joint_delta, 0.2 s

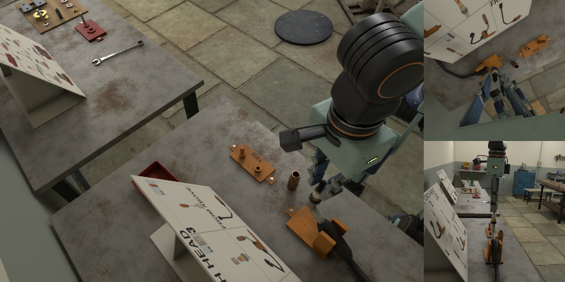R joints -9 34 -43 84 24 73 166, 532 -177 213, -1 1 -100, -39 -92 -1, 22. Torso joints 350. Camera 812 -141 699, -38 -43 -82, -66 75 -8

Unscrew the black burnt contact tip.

R501500501500499500497478
